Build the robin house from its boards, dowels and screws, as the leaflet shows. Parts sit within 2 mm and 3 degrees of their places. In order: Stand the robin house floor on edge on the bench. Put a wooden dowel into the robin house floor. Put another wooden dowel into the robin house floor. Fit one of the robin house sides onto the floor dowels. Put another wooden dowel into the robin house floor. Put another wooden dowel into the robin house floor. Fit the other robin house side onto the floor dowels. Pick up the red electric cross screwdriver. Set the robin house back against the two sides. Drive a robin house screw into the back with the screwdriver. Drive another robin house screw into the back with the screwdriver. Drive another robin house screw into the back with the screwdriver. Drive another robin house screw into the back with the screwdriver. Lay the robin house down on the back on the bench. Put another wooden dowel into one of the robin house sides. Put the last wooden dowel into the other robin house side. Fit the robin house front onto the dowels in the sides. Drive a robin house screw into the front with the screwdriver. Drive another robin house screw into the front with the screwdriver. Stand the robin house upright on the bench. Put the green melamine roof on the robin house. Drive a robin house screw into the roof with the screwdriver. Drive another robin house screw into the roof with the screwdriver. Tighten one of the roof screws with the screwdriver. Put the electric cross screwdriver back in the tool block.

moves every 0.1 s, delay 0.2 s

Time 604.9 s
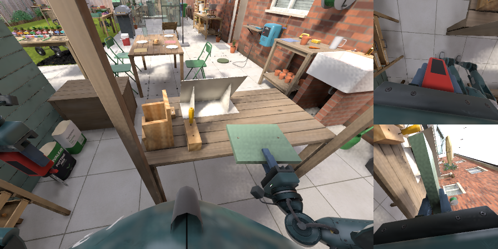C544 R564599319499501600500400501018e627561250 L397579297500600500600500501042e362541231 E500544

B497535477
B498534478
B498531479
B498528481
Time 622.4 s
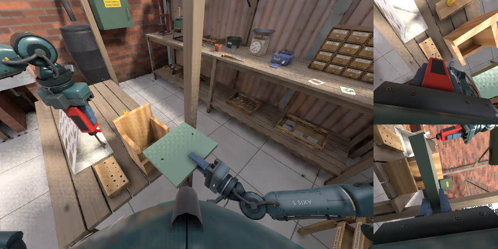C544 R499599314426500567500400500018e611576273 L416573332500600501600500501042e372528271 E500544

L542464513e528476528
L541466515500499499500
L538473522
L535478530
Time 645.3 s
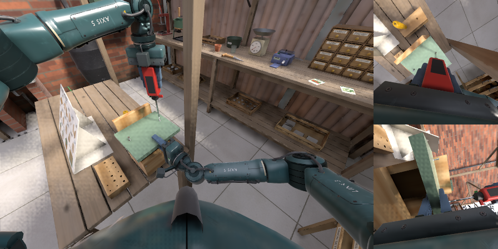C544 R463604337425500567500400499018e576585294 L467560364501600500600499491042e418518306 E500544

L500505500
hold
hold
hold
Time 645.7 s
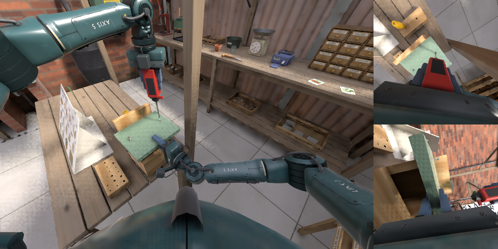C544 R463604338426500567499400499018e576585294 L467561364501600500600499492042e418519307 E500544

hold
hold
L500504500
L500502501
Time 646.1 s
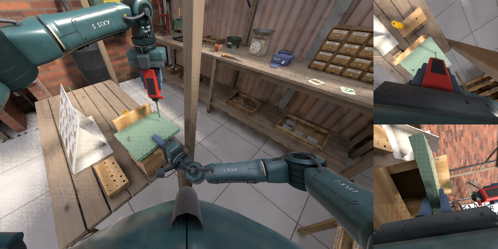C544 R463604338426500567500400499018e576585294 L467561364501600500600499492042e418519307 E500544

hold
L499501501
L498500500
L498500499
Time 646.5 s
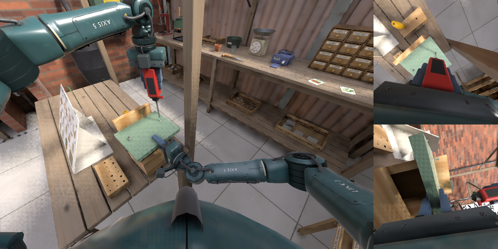C544 R463604337425500567500400499018e576585294 L467561364501600500600499492042e418519307 E500544

hold
L500500498
hold
L501501499
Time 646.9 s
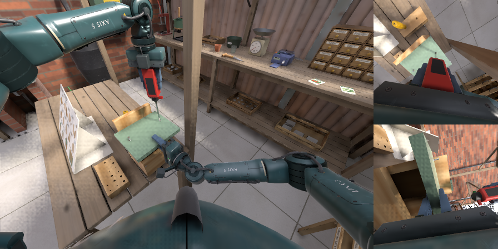C544 R463604337425500567500400499018e576585294 L466561363501600500600499492042e418519306 E500544

L501500500
L502500500
L501501501
L500501502
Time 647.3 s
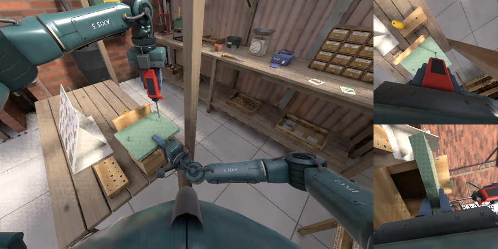C544 R463604337425500567500400499018e576585294 L467561363501600500600499492042e418519306 E500544

L499500501
hold
L499500499
hold
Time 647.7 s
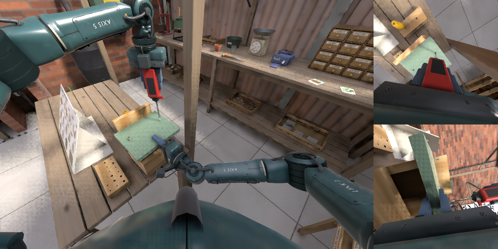C544 R463604337425500567500400499018e576585294 L467561364501600500600499491042e418519307 E500544

hold
hold
L500500501
L501501502
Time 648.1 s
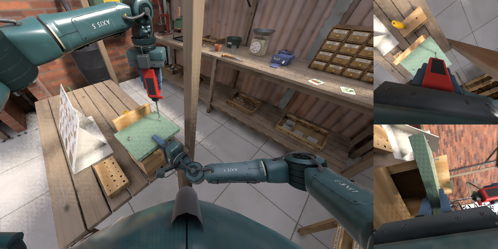C544 R463604337425500567500400499018e576585294 L467561363501600500600499491042e418519306 E500544

L501501502
L500500502
L498500501
L497501500
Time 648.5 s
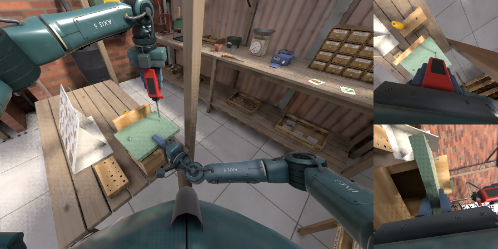C544 R463604337425500567500400499018e576585294 L467561364500600500600500491042e419519307 E500544

L497500499
L497500499
L498501498
L499501497
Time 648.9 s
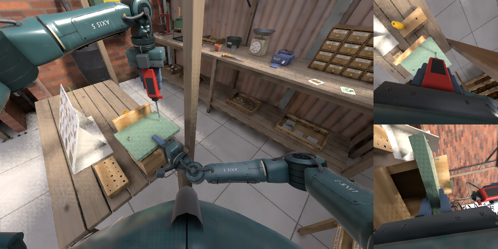C544 R463604337425500567500400499018e576585294 L466561364501600500600499491042e418519307 E500544

L501500497
hold
L502500499
L502500500
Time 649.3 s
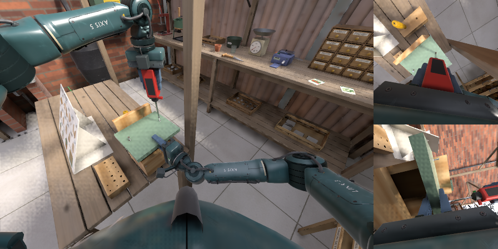C544 R463604337425500567500400500018e576585294 L466561363501600501600499492042e417519306 E500544

L502500501
L502500502
L501500502
L500501502
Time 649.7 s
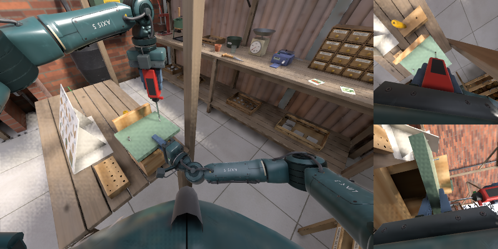C544 R463604337425500567500400500018e576585294 L467561363500600500600500492042e418519306 E500544

hold
L498500500
hold
hold
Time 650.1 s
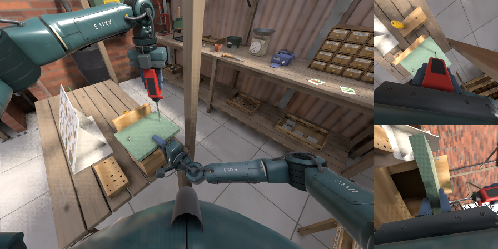C544 R463604337425500567500400500018e576585294 L467561364500600499600500491042e419519307 E500544

hold
L500501499
L500507499
L500514500
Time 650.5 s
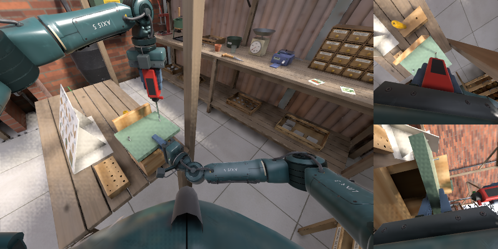C544 R463604337425500567500400500018e576585294 L467561364501600500600499492042e418519307 E500544

L499515500
L499517501
hold
L499518501
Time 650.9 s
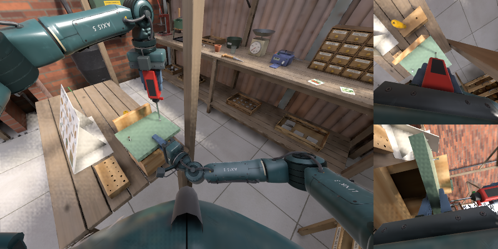C544 R463604338426500567499400500018e576585294 L467562364501600501600499493042e417519307 E500544

hold
hold
L499518501
L499518501
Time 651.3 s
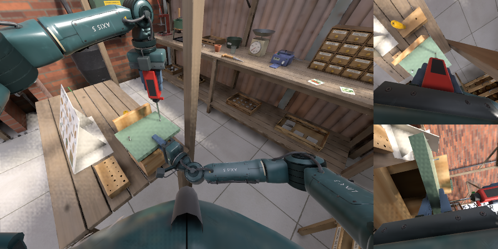C544 R463604338426500567499400499018e576585294 L467562364501600502600499492042e417520307 E500544

hold
L498518501
hold
hold
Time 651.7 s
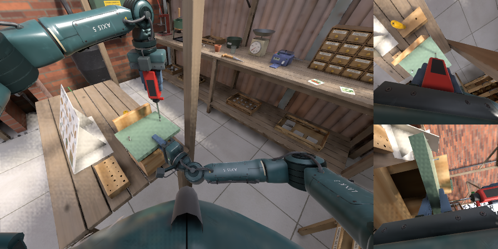C544 R463604338426500567499400499018e576585294 L467562364501600501600499492042e417520307 E500544

L499518500
hold
hold
L498517501
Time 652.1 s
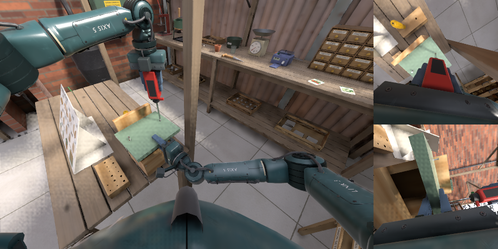C544 R463604338426500567499400499018e576585294 L467563364501600502600499492042e417520307 E500544

hold
hold
hold
L499517500
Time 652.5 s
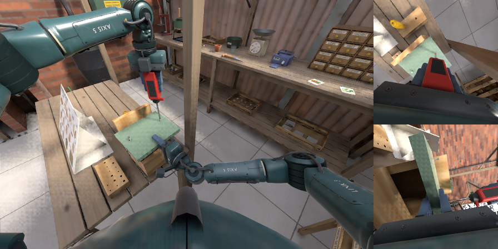C544 R463604338426500567499400499018e576585294 L467563364501600501600499492042e417520307 E500544

L499518500
L499519500
hold
hold
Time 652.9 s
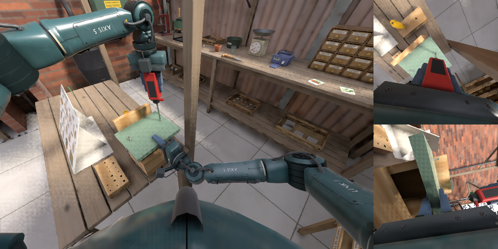C544 R463604338426500567499400499018e576585294 L467564364501600502600499493042e417520307 E500544

hold
L498518501
L498518501
hold
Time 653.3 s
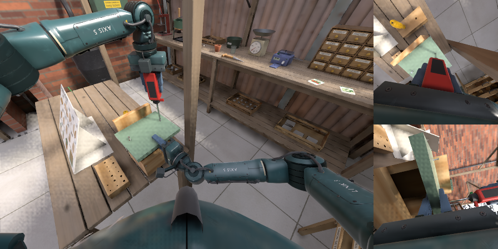C544 R463604338426500567499400499018e576585294 L467564364501600502600499493042e417520307 E500544

L499518500
L499518500
hold
L498518501
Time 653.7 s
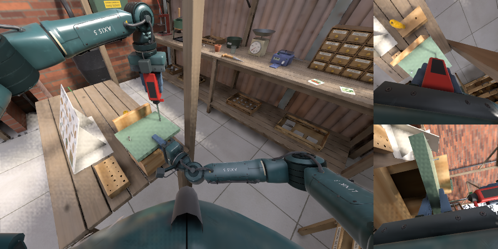C544 R463604338426500567499400499018e576585294 L467564364501600501600499493042e417521307 E500544

L498518501
L499518500
L499518500
hold
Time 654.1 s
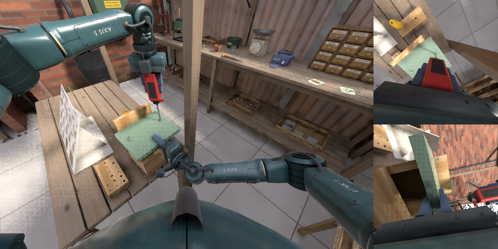C544 R463604338426500567499400499018e576585294 L467565364501600501600499493042e417521307 E500544

L498518501
hold
L499518500
L499518500
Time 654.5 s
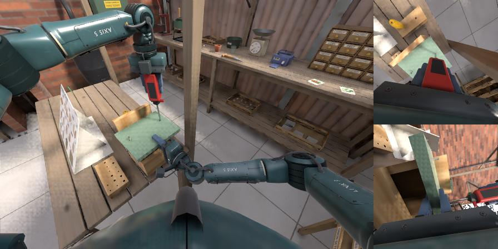C544 R463604338426500567499400499018e576585294 L467565364501600501600499493042e417521307 E500544

hold
L498518501
hold
L499518500
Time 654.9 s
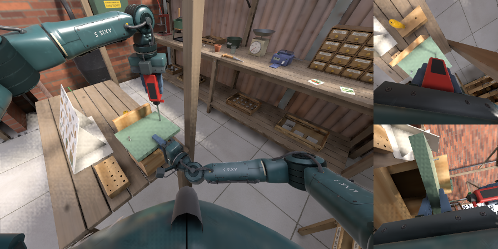C544 R463604338426500567499400499018e576585294 L467565364501600501600499493042e417521307 E500544

L499518500
L499518500
hold
L498518500
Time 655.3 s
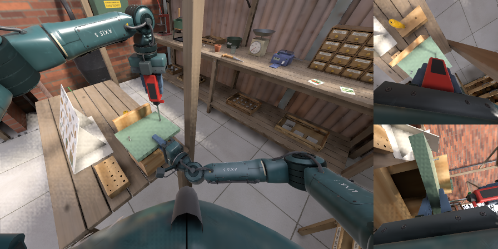C544 R463604338426500567500400500018e576585294 L467566364501600501600499493042e417521307 E500544

L498518500
hold
L499518500
L499518500
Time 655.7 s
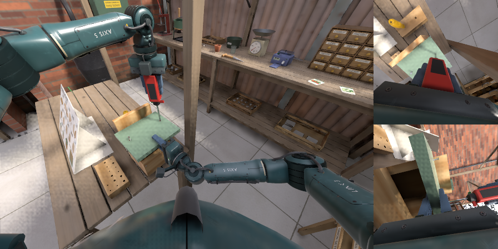C544 R463604338426500567500400500018e576585294 L467566364501600501600499493042e416521307 E500544

L499518500
hold
L499518500
L499518500
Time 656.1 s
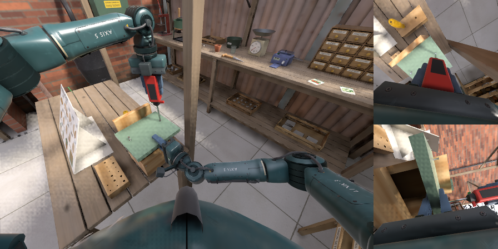C544 R463604338426500567499400500018e576585294 L467566364501600501600499493042e416521307 E500544

L499519500
hold
hold
hold
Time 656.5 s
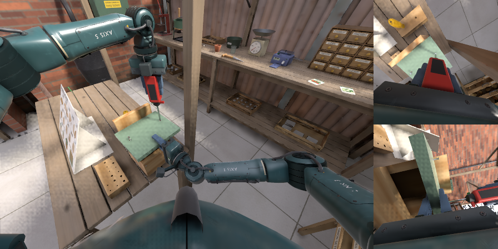C544 R463604338426500567499400500018e576585294 L467567364501600501600499494042e416522307 E500544

hold
L498518500
hold
L499518500
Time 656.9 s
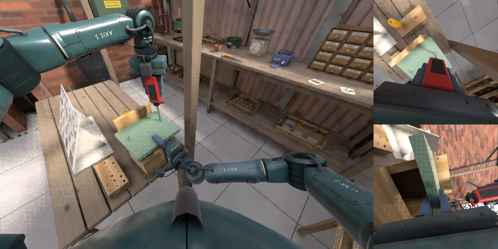C544 R463604338426500567500400500018e576585294 L467567364501600501600499494042e416522307 E500544

L499518500
hold
L499519500
hold
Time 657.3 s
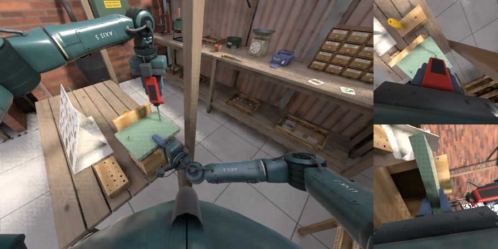C544 R463604338426500567500400500018e576585294 L467567364501600501600499494042e416522307 E500544

hold
hold
hold
hold
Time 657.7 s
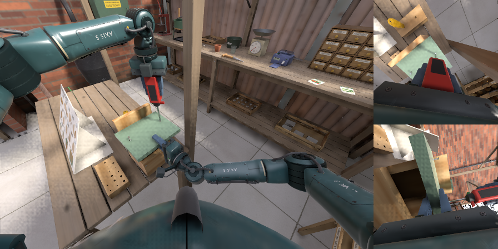C544 R463604338426500567500400500018e576585294 L467567364501600501600499494042e416522307 E500544

hold
L499519500
hold
hold
L499518500
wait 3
L499511500499502500500
L499505500500501500500
L499500500
L499495500500501500500
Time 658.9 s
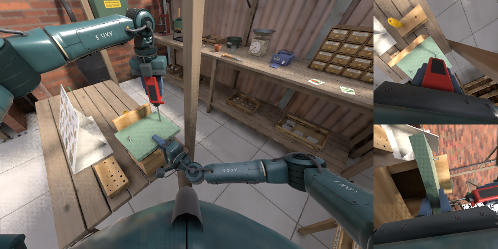C544 R463604338426500567500400500018e576585294 L467567364501600501600499494042e416522307 E500544

L500486500
L498478497
L487478487501502503500
L474483477502503505500
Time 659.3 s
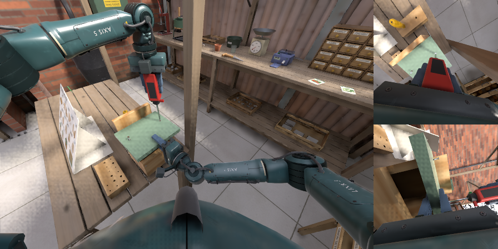C544 R463604337426500567500400500018e576585293 L467564363501600501600499493042e417521306 E500544

R499500500501499497500 L466488470501502504500
L463492466500500503500
R500500499 L464496465499496500500
L467499466498494498500
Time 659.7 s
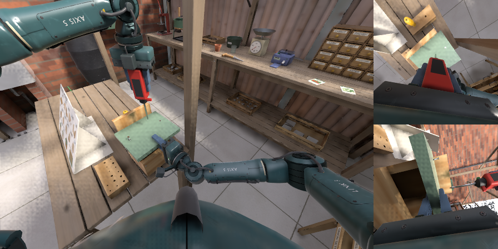C544 R463604338426500567500400500018e576585293 L456558354496600503599505491042e407517301 E500544

L473502472498493496500
L481505479498494496500e476504481
L489506488499496498500
L496504494
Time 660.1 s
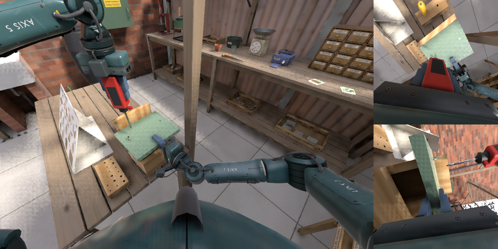C544 R463604337426500567500400500018e576585293 L443558341499600501600501499042e391519291 E500544

L499502498
hold
hold
L500499500500500499500
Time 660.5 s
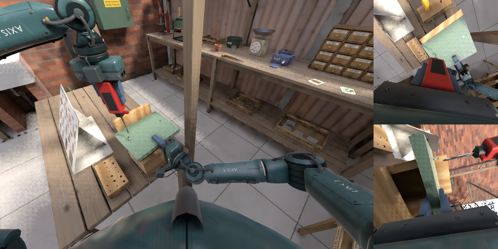C544 R463604337426500567500400500018e576585293 L441560339500600501600500501042e387520288 E500544

hold
hold
hold
L501500497
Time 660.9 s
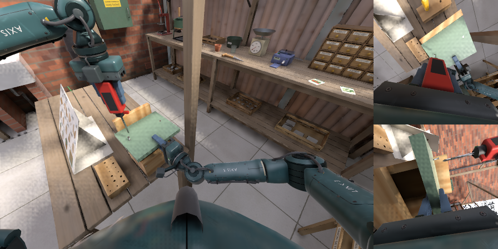C544 R463604337426500567500400500018e576585293 L441560339501600501600499501042e386520288 E500544

L501501495
L500502494
L500502494
L500502495
L500501497
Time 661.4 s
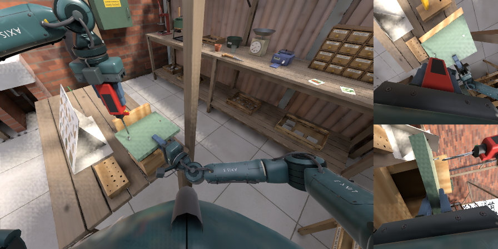C544 R463604337426500567500400500018e576585293 L441561338500600501600500501042e386520287 E500544

hold
hold
hold
L500500499
